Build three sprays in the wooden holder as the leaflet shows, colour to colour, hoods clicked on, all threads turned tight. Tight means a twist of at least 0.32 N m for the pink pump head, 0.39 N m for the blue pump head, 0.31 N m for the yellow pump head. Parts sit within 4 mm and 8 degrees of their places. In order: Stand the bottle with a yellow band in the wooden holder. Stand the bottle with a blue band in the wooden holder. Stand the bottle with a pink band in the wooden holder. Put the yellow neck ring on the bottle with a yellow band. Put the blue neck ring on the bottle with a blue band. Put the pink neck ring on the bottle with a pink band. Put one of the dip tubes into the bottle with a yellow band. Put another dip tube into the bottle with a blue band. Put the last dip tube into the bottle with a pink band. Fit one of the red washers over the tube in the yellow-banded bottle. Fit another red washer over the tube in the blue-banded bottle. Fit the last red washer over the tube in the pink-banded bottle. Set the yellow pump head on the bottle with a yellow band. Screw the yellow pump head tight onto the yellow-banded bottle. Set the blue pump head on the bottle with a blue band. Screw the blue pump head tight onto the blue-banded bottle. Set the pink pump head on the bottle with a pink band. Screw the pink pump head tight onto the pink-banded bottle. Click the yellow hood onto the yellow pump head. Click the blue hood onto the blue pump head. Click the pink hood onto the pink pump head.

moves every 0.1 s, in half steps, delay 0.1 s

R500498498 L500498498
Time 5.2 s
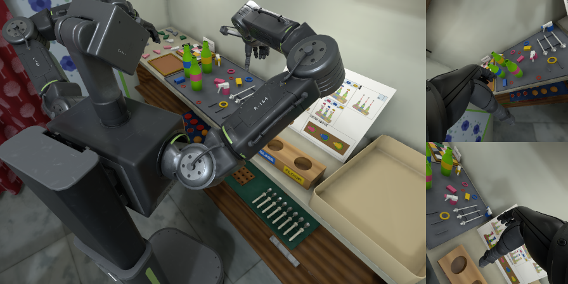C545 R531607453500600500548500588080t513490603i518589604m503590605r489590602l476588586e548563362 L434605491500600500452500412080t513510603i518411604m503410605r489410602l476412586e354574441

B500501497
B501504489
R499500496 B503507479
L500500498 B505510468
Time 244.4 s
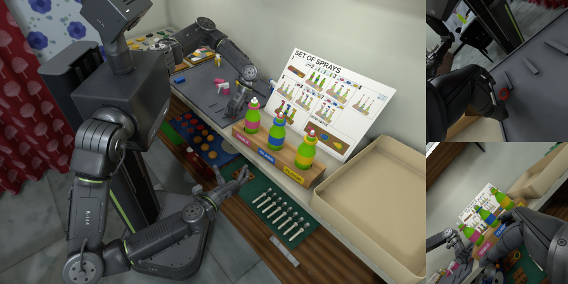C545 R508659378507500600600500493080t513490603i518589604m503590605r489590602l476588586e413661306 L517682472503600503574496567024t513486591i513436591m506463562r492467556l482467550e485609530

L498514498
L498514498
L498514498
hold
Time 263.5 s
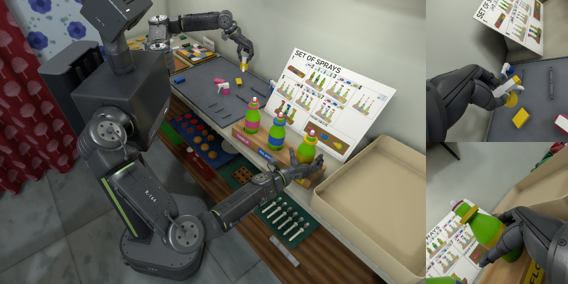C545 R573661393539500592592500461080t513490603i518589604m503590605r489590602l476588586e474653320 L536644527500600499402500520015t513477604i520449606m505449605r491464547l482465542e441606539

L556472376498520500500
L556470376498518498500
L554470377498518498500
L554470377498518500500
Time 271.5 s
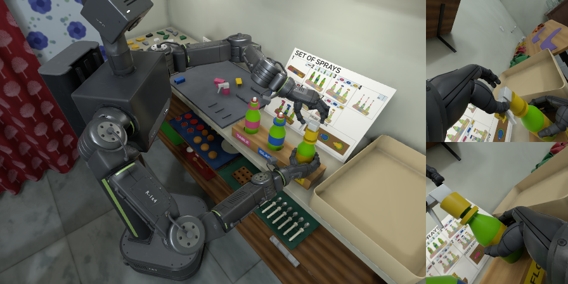C545 R573661393539500592592499461050t512508605i517571605m503572605r489572602l477571592e474652319 L574626398539591483416542534043t514489605i520433606m505432605r491466555l482467550e521609487

L585500503500478500500t498502500e514498456
L574500465500480500500e521498422
L553500436500480500500t498499500e522494402
Rl500497501 L518498418502480498500
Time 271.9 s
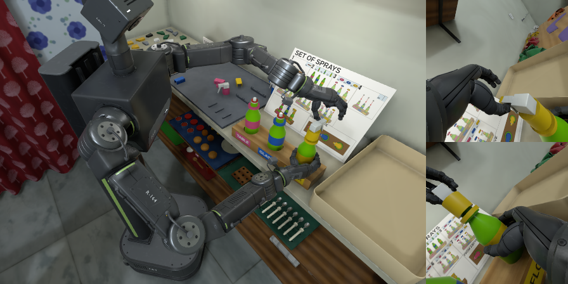C545 R573661393540500592592500460050t514509605i517572605m503572605r489572602l477570592e474652319 L588626395540591488412541523047t512492605i520433606m505432605r491466555l482467550e524608477

L485498415502478498500t500497500e509482400
L449498431500478498500t501496500e505466422
Rt500534491l500499500 L422498453500480498500t503498500e498430448
L411500489500480498500t504500500e487382478
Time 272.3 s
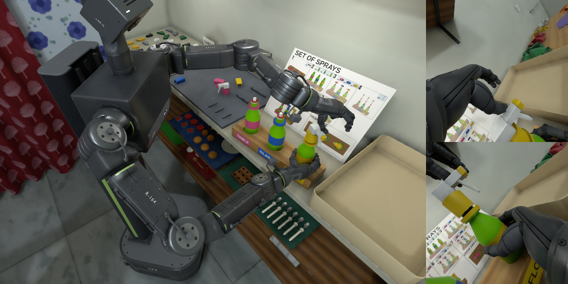C545 R572661392540500592592500460050t513508605i517571605m503572605r489572602l477570592e474652319 L582626383541591494410542512041t510487604i520433606m505432605r491466555l482467550e525602463

L413500527500478498500e473354498
L435502566500476500500e466366519
L461502589500476502500t501503500e467396533
L498502595501478504500t500503500e470426533
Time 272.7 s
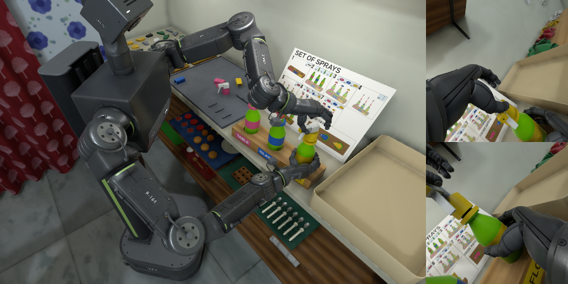C545 R573661393539500592592500461050t512508605i517571605m503572605r489572602l477571592e474652319 L570627391544590499410544500042t514487604i520433606m505432605r491466555l482467550e520580465

L531500586503478504500t499503500e473442524
L560500564502478502500t498503500e481460497
L578500533502478502500t497502500e493482469
L582498494500478500500e505508439
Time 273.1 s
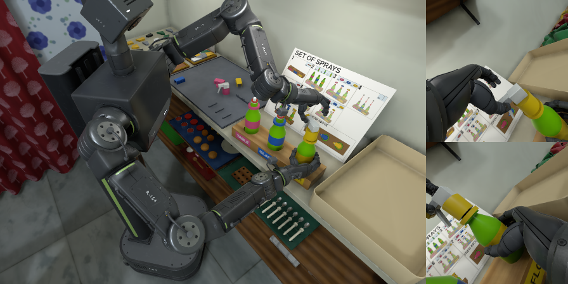C545 R573661393540500592592500460050t513509605i517572605m503572605r489572602l477571592e474652319 L579627403542591505410542488047t514492604i520433606m505432605r491466555l482467550e516572466

L573498461500480500500t497499500e511528413
L545498433500480498500t498497500e509536396
L514500417500480498500t500496500e502536389
L485500423500482498500e494526402
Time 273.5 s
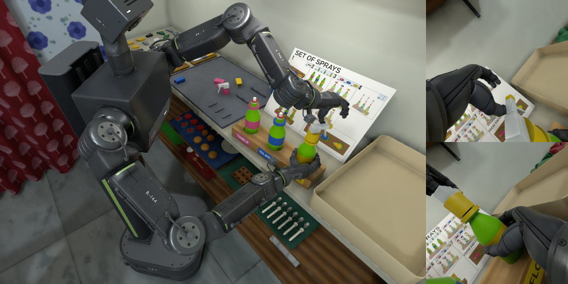C545 R573661392540500592592500460050t514509605i517572605m503572605r489572602l477570592e474652319 L589627394540591511412542477045t509490604i520433606m505432605r491466555l482467550e518576450

R495498505500498500500 L471500442500486498500t503498500e487510423
R497498507 L475494467t503500500e485496452
Rt499534492i500481498l500498500 L486484490500496500500t503501500e486488476
L490474503499500506500t503502500e490482498
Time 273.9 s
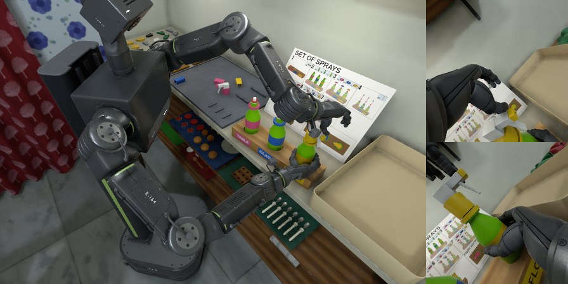C545 R572661392539500592592500461050t513509605i517572605m503572605r489572602l477570592e474652319 L585626386540591513414542471042t512487604i520433606m505432605r491466555l482467550e515576440

R499498504 L486468512496500513500e489472510
L476476518491500524500t500501500e491470520
Rt500534491l501497501 L471488523489500534500e498478529
L467502523486500541500e505490536
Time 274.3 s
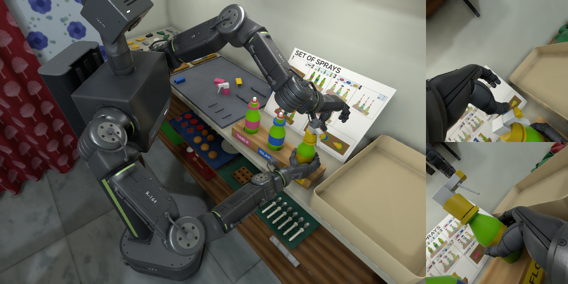C545 R573661393539500592592500461050t512508605i517571605m503572605r489572602l477570592e474652319 L582622388529595510410530470044t513489604i520433606m505432605r491466555l482467550e513571444

L465506525486500541500e505492536
Rl500498500 L465508525488500540500e501490532
L467506523489500536500
L478502515492500526500
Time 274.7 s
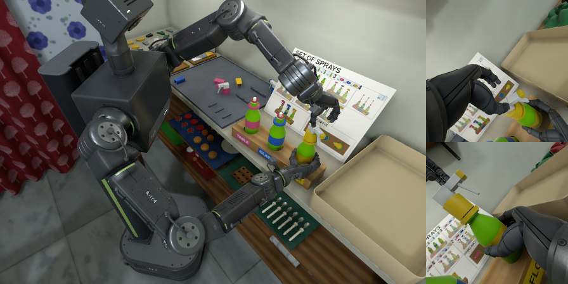C545 R573661393539500592592500461050t512508605i517571605m503572605r489572602l477570592e474652319 L575624392505600502405505468044t513489604i520433606m505432605r491466555l482467550e514569450

L487500508
hold
hold
hold
hold
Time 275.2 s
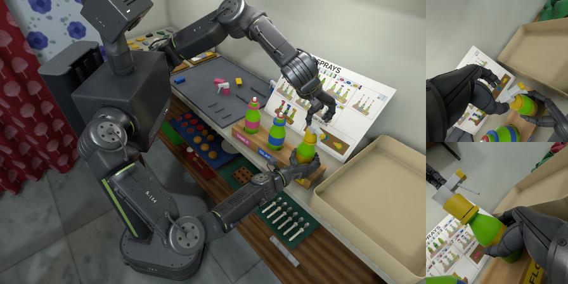C545 R573661393539500592592500461050t512508605i517571605m503572605r489572602l477570592e474652319 L574624393499600500405499468044t513489604i520433606m505432605r491466555l482467550e514569452

hold
L498500502
L499500504
hold
Rt502534492r501495499l500497500
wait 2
L496514503t499495500i500505500m500505500
Rt501534491r500495500l500496501 L494530503500502498500
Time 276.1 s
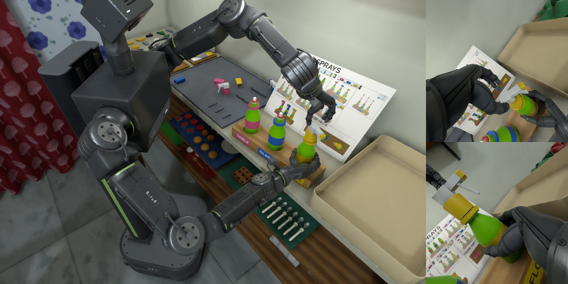C545 R573661393539500592592500461050t512508605i517571605m503572605r490572602l477570591e474652319 L574624393499600500405499468043t513489604i520433606m505432605r491466555l482467550e514569452

L494538501500504498500t500495500i500505500m500505500
L496534501500504498500t500496500i500506500m500505500
Rl500497500 L496522503t500497500i500506500m500505500
L498510502t500497500i500506500m500505500
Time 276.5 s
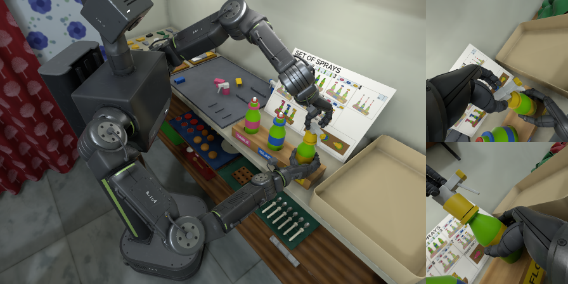C545 R573661393539500592592500461050t512508605i517571605m503572605r489572602l477570592e474652319 L573631393500600500405500470030t513483604i520440606m505439605r491466555l482467550e516571453

L498502502t500496500i500506500m500506500
Li500506500m500505500
Lt500496500i500506500m500506500
L498498502500504500500t500496500i500507499m500506499
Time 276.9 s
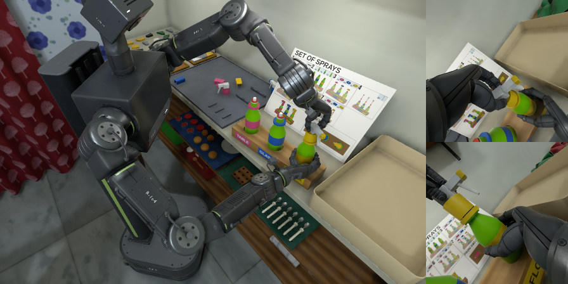C545 R573661393539500592592500461050t512508604i517571605m503572605r489572602l477570591e474652319 L573631393500600500405500470020t513479604i520447606m505446606r491466555l482467550e516571453

L498498502500524500500t500501500i500501499m500506500e501498518
L498498502500550500500t500493498i499505498m500503498
L496498503500574500500t501480494i498510496m499507496r500500498l501499499
L496498503498590500500t502469488i497516494m499511494l501500498e509516575
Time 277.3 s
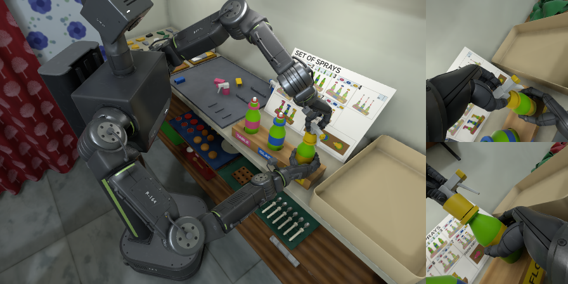C545 R573661393539500592592500461050t512508604i517571605m503571605r489572602l477570591e474652319 L573631393500600500401500488017t514479604i520449605m505450605r491466555l482467550e516571459

L496498503498598500500t502468486i497518493m499513493r500500498l501500498
L496498503498602500500i497519492r500500498l501500498
Rt502534491m501490499l500496501 L498498502500602498500r500500498l501500498
L500498502498600498500t501470487i498520492r500500498l500500498
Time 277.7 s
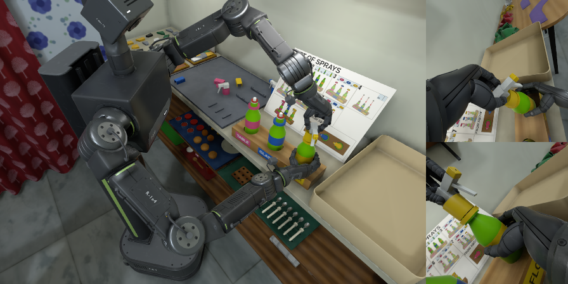C545 R573661393539500592592500461050t512508604i518571605m503571605r489572602l477570591e474652319 L573632393499600500411499546015t515476604i518448606m504450604r491466552l483467547e518577472

L500498502498592498500t499470487i499521492r500500498l500500498e518560528
Rl500497500 L498498502498582500500t496470487m500510495r500500498l500500498
L496498503498574500500t493469486i494519492m500508496r500500498
L496498503498568500500m500505498r500499498l500499499
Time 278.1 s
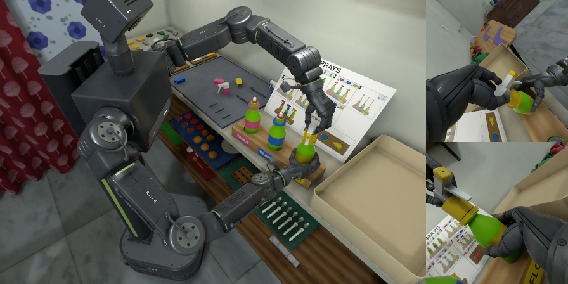C545 R573661392540500592592499460050t512507604i518570605m504571605r490571602l477569592e474652319 L573631393500600500447500585014t522478604i524448606m504455603r492466550l482467545e521587476

L498500502498562500500t489468486l500499499
L496500501500556500500
L496498501500550500500t486468486i495520492m500502499r500499499l500499499
L494498501500542500500t484468485
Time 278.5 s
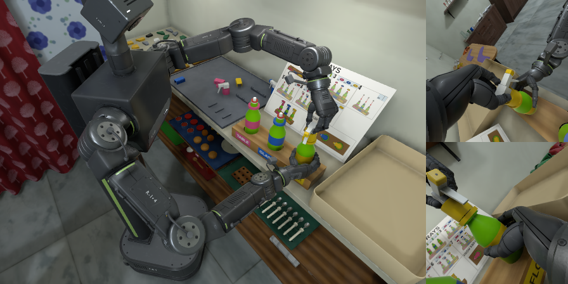C545 R573661393540500591591499460050t512507604i518570605m504570605r490571602l478569591e474651319 L574631393500600499480501598013t525477604i521446606m504456603r492465548l482466544e523594473

L496500501500528500500t482469485r500499499
hold
Lt482471486i500523491m501504498
Rt503536491i499483498m499492499l499496501 L494498503
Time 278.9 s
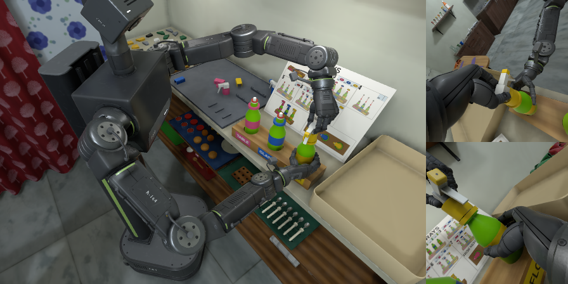C545 R573661393540500591591500460050t513507605i518570605m504570605r490571602l477569591e474652319 L574631393501600499494501600011t525474603i516445606m504455603r492464547l482465543e524595471

Lt482472486i501527488
hold
Rl500498500 L496498501502506502500i502524490
L496498501502518502500i500523491m500503499
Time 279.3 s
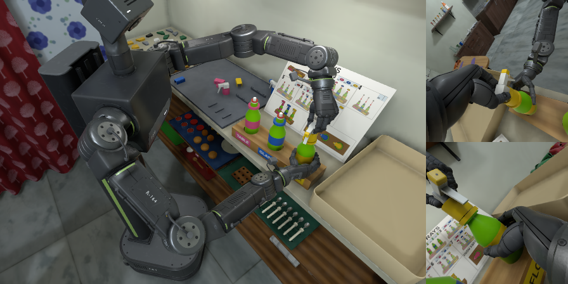C545 R573661392540500592592499460050t513507605i518570605m503570605r490571602l477569592e474652319 L574631393501600499494501600012t525475603i518446607m506455603r492464547l482465543e524595470

L496498503502530500500
L496498503502536500500i498521492m500501500
L494500503502534500500e502502461
Rt502536491i499484498l499496501 L494500503500524502500i497519493m499507495
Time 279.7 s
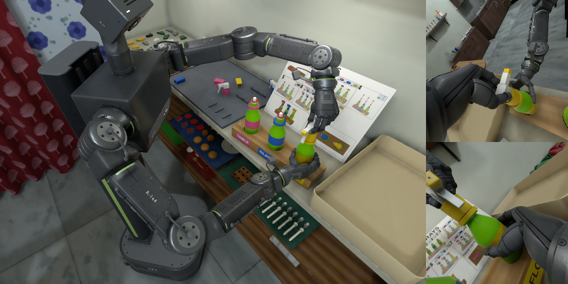C545 R573661393541500591591499459051t513506605i518570605m503570605r490570602l478569591e475651319 L574631393501600499508501600012t527476603i521446607m506456603r492464547l482465543e524596466

hold
L494500503502510502500
Rm500493499l499498500 Li498520492m499505497
hold
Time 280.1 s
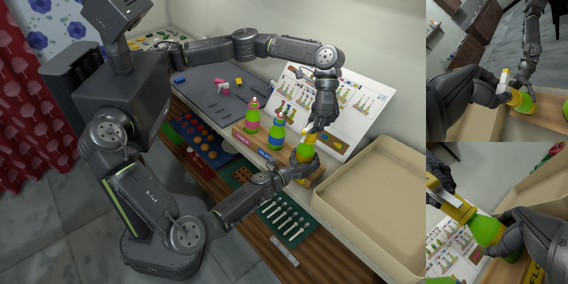C545 R573661393541500591591499459051t513506605i518569605m503570605r490570602l477569592e475651319 L574631393500600499514501599011t528476603i520446606m505458602r492464547l482465543e524596464

L494498503502498500500t487475490i498516494m500503498
Rl500497501 L495498505502464500500t496492499i500505499m500501500
L495498505502428500500t500501500i500499500m500499500
L495498505500410502500t499502500i501498500m500498500e487462561
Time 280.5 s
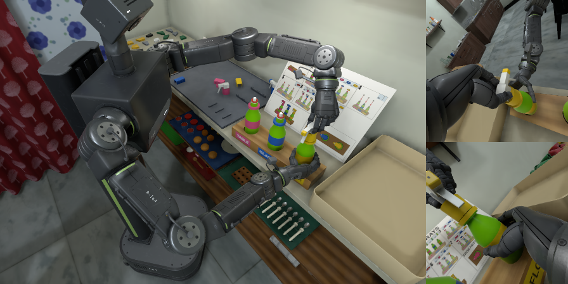C545 R573661393540500592591499460051t513507605i518570605m503570605r490571602l477570592e474652319 L574631393501600500501500600012t529476604i519446606m505458602r492464547l482465543e524594470

Rl500498500 L494498503498412500500t500502500i500498500m501498500
L496498501498430500500t500502500i500497500m501498500
L496498499498450500500t498504500i500494500m501493501r500501501l500500501e489464508
L496490501498472500500t493510500i500491499m500484501r500501504l501502502
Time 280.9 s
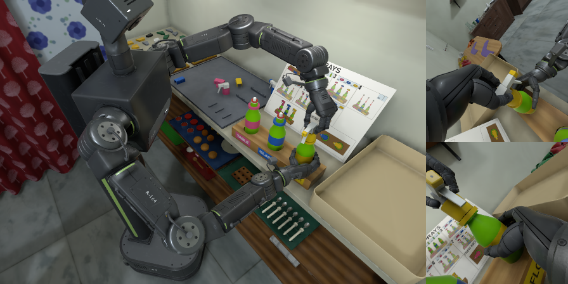C545 R573661393539500592592499461051t512507604i518570605m503571605r490571602l477571592e474652319 L574631393500600500454500589019t528480604i519443606m506453603r492464547l482465543e521587476

Rl500496501 L496482501t488513500i500488499m500476501r500501503l500502504
L498468502500496500500t489510500m499482501r500501506l500501503
L498456502500498500500t492504501m499491502
L493436509500492500500i501498500m500498501l500500501
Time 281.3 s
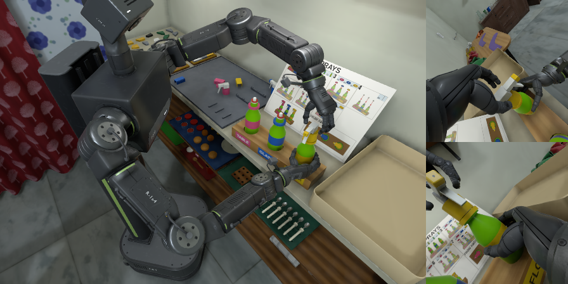C545 R573661393539500592592500461050t513507604i517570605m503571605r489571602l477570592e474652319 L574628393500600499446501584048t516492604i519431605m505430604r492466553l482467547e520584476

Rm501491499l500498500 L487424520500482500500r500500502l500500501
L475432550500472500500t499500500l500500501e472450541
L463458580500464500500l501500501
Ri500482498l501497501 L455496606500460500500l501500501
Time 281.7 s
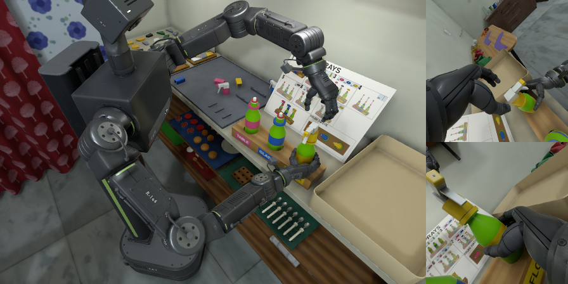C545 R573661393539500592592500461050t513508604i517571605m503571605r489571602l477570592e474652319 L571616398500600499436501577049t513492605i520430605m506430605r492466555l482467548e515576483

L451524617500462500500t499500500l500500501
L451540619500464502500l500500502
L449546619502466502500e448514597
Rl500498500 L449548617502466502500e443520593
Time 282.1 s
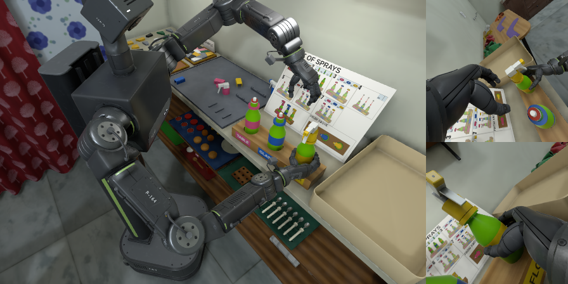C545 R573661393539500592592500461050t513508604i518571605m504571605r489571602l477571592e474652319 L563620418501600499420501560049t513492605i520430605m506430605r492466556l482467549e506576502

L447548617502466502500e441530592
L449548617500466502500e438542588
L449550617500466502500e434550585
L449550619500466502500
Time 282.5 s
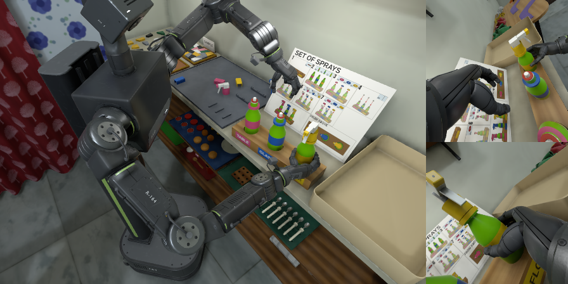C545 R573661393539500592592500461050t513508604i518571605m504571605r489571602l477571592e474652319 L554629439501600499409501542049t513492605i520430605m506430605r492466556l482467550e495582518

L451550619502466502500
L457550620502464502500
L465550620502464502500
L478550623502462502500
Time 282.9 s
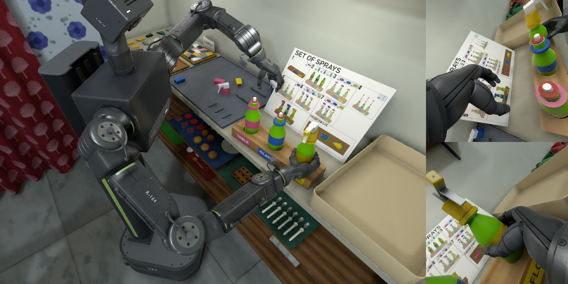C545 R573661393539500592592500461050t513508604i518571605m504571605r489571602l477571592e474652319 L547637460501600499403501522049t512492605i520430605m506430605r492466556l482467550e480597531

L490550625502460502500
L508550624502460502500
L526550621502462502500
L546548617502462502500
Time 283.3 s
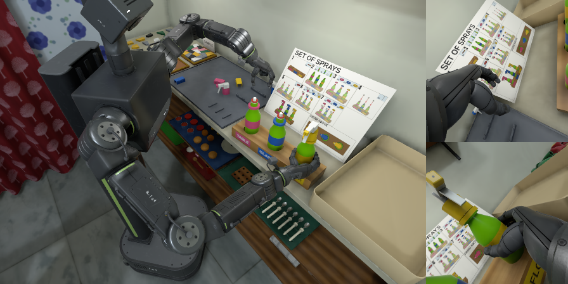C545 R573661393539500592592500461050t513508604i518571605m504571605r489571602l477571592e474652319 L546646482501600499400501499049t512492605i520430605m506430605r492466556l482467550e468609537

L561544610502464502500
L572542605502464500500
L579540599502464500500
L581540593504464499500
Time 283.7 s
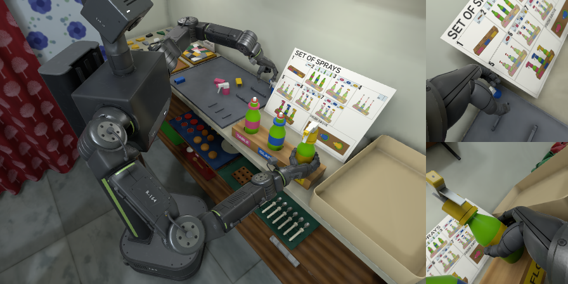C545 R573661393539500592592500461050t513508604i518571605m504571605r489571602l477571592e474652319 L557654501500600498403499477049t512492605i520430605m506430605r492466556l482467550e470607536

L575540584504464499500
L558542566504474497500
L539540547502486498500
Rl500496501 L520526527
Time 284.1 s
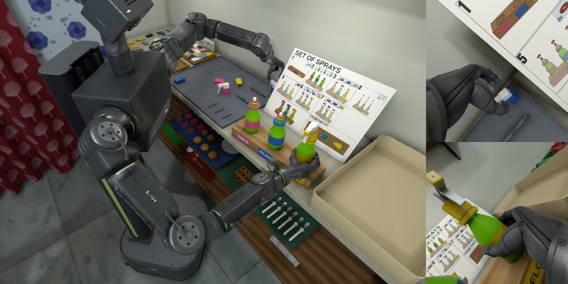C545 R573661393539500592592500461050t513508604i518571605m504571605r489571602l477571592e474652319 L570662515499600499409499459049t512492605i520430605m506430605r492466556l482467550e479604533

L508512511
hold
Rl500498500
hold
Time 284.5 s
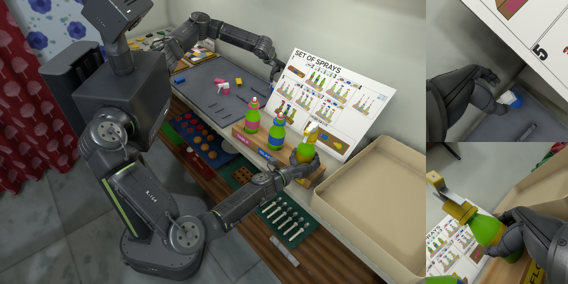C545 R573661393539500592592500461050t513508604i518571605m504571605r489571602l477571592e474652319 L572664517500600499409500458049t512492605i520430605m506430605r492466556l482467550e480604532

hold
Rl500497501
hold
L497496496
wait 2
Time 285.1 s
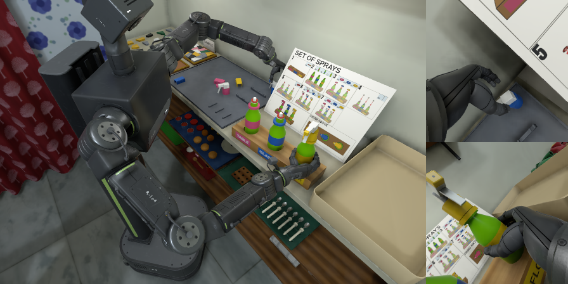C545 R573661393539500592592500461050t513508604i518571605m504571605r489571602l477571592e474652319 L572664517500600500409500458049t512492605i520430605m506430605r492466556l482467550e480604532

hold
L496512499t500498500i500503500m500503500
L496528499t500496500i500505500m500505500e508512499
L494536501t500496500
L496536501502498500500t500496500i500505500m500505500
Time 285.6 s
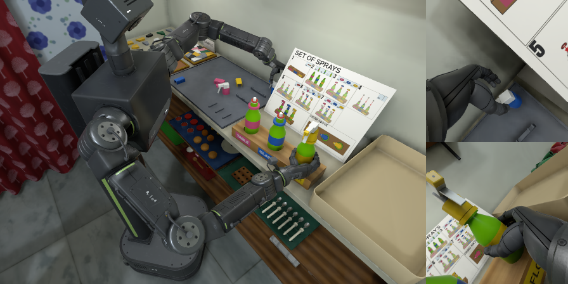C545 R573661393539500592592500461050t513508604i518571605m504571605r489571602l477571592e474652319 L572667517500600500409500458044t513489605i520433605m506433605r492466556l482467550e480605532

L496526499t500496500i500505500m500505500
L498518498t500496500i500505500m500505500
L498510498t500496500i500506500m500505500
Lt500495500i500506500m500505500
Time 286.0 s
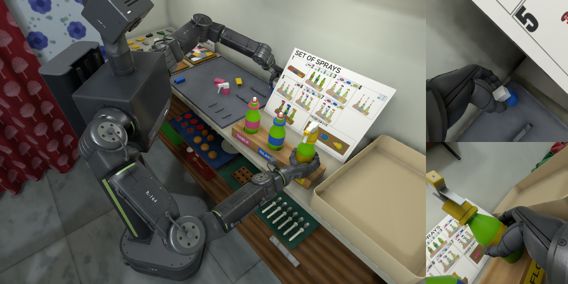C545 R573661393539500592592500461050t513508604i518571605m504571605r489571602l477571592e474652319 L572672517500600500410500457033t513485605i520439605m506439605r492466556l482467550e482606531

Lt500495500i500506500m500505500
Lt500495500i500506500m500505500
Lt500494500i500506500m500505500
Lt500494500i500506500m500505500
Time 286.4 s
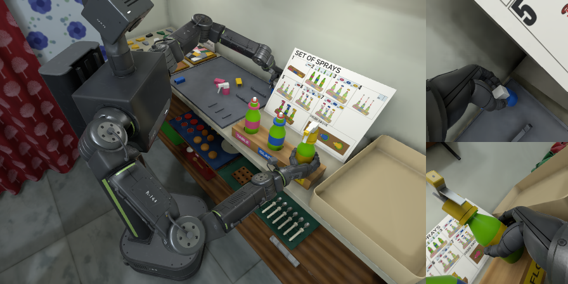C545 R573661393539500592592500461050t513508604i518571605m504571605r489571602l477571592e474652319 L572673517500600500410500457021t513479605i520446606m506445605r492466556l482467550e482606531

Lt500499500i500503500m500505500
L496496499t500493498i499504499m499502499
L496492499t501484495i498507497m499505497r500500498l500500498
L498484498t502475491i498511495m499509495
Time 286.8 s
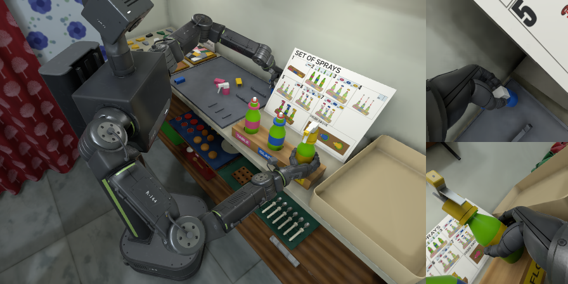C545 R573661393539500592592500461050t513508604i518571605m504571605r489571602l477571592e474652319 L572673517500600500410500457017t512478605i520449606m505448605r492466556l482467550e481606532

L498472498t503475491i498512495m500510495r500500497l501500498
L498462498i498513495m500511495l501499498
L498458498r500500498
L498460498r500500498l500500498
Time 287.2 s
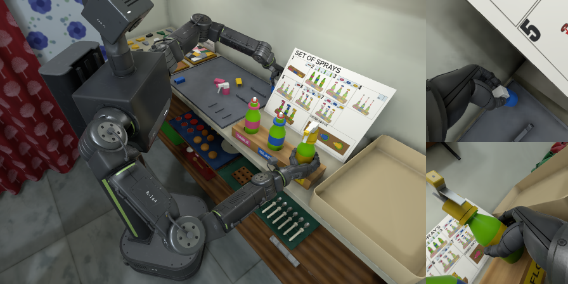C545 R573661393539500592592500461050t513508604i518571605m504571605r489571602l477571592e474652319 L572668517500600500410500457015t512476604i521449605m506448605r492466553l483466547e480605532

L498472498r500500498l500500498
hold
Rt501535491m500491498l501498500 Lr500500498l500500498
hold
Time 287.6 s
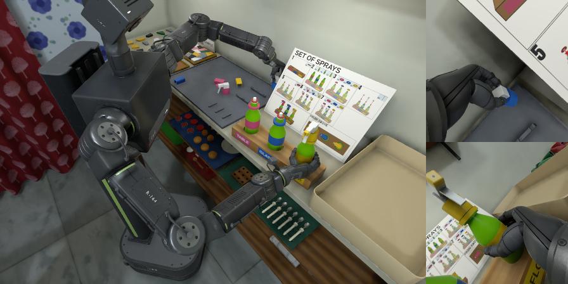C545 R573661393539500592592500461050t513508604i518571605m504571605r489571602l477571592e474652319 L572664517500600500410500457015t512476604i521449605m506448605r492466550l482466545e480605532

hold
Rt500518498i499491500m500495500r501498500l500499500 L495472497500506500500t504476491r500499498l500499499
R495498497t501500500i500499500m500500501r500499500l499500500 L491444493500512500500
Rt500499500i500501500m500501500r500501500l500501500 L477418479500522498500
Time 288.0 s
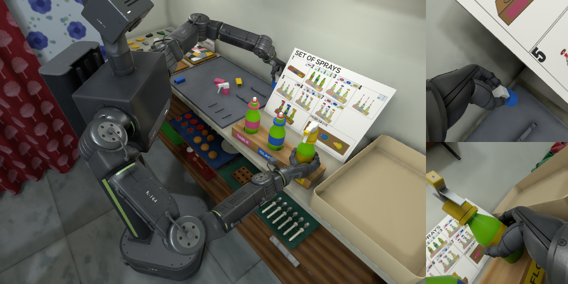C545 R573661393539500592592500461052t513507604i517572606m503572606r490572602l477572592e474652319 L571660517500600500408500460015t513476604i521449605m506448605r492466548l482466543e478605533

Rt500499500i500502500m500501500r500502500 L460410461500530500500
Rt500499500i500502500m500502500r500503500 L439418440500536500500r499499499l500499499
Rt500498500i500503500m500503500r500503500 L426432422500538500500
Rt500492500i500508500m500508500r500508500l500505499 L423446406500538500500
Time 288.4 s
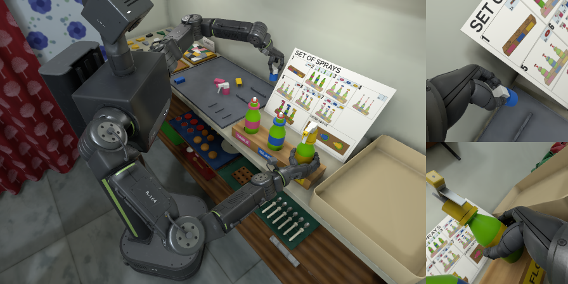C545 R572661393539500592592500461057t513504604i518574606m503574606r490575602l478573592e474652319 L563646508501600500402501479015t513476604i521449605m506448605r491465547l482465543e471607536

R497498494t500489500i500511500m500513500r500510500l500510497 L432454395500536502500
R488498473t500486499i500512499m500513500r500511500l500510496 L447458387500536502500
R479498451l499508496 L462458380500538502500
R467500430t500496499i500503499m500504499r500506500l499506497 L473456375500540500500
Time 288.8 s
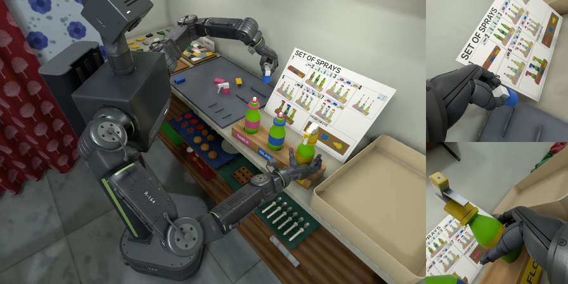C545 R571661389539500592592500461080t513490603i518588605m503589606r489587602l478582589e472652316 L553638489501600501400501501015t513476604i521449605m506448605r491465547l482465542e470606536

R459498427r500503500 L481456371498542500500e553456478
R445498460l499505498 L489456370498542500500e564450470
R433496500 L495456371500540500500
R429496539 L499458371500540502500
